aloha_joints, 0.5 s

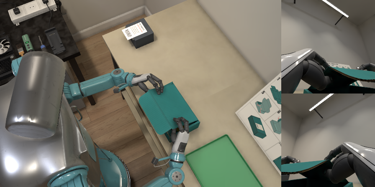R joints 11 11 -6 88 124 -48 -70, 503 -87 117, 29 92 -24, 62 1 79, 2, tips 12 36 122, 23 50 122, 1 56 124. L joints 10 8 -7 90 121 -44 -70, 501 66 119, 33 -91 -24, -62 -2 -79, 2, tips 11 -35 122, 20 -49 122, 1 -55 124. Torso joints 281. Base. Camera 232 -436 1209, 16 43 -89, 89 -44 -6
[0.168, 0.131, -0.118, 1.574, 2.111, -0.775, -1.227, 0.02, 0.011, -0.035, 0.122, 0.020, -0.049, 0.122, 0.001, -0.055, 0.124, 0.197, 0.194, -0.109, 1.534, 2.164, -0.830, -1.218, 0.02, 0.012, 0.036, 0.122, 0.023, 0.050, 0.122, 0.001, 0.056, 0.124, 0.281, 0.000, 0.000, 0.000]

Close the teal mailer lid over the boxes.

[0.169, 0.129, -0.118, 1.563, 2.111, -0.781, -1.237, 0.00, 0.017, -0.061, 0.111, 0.020, -0.036, 0.115, 0.005, -0.041, 0.118, 0.201, 0.201, -0.111, 1.519, 2.182, -0.841, -1.234, 0.01, 0.019, 0.063, 0.111, 0.020, 0.038, 0.116, 0.005, 0.041, 0.117, 0.280, 0.000, 0.000, 0.000]
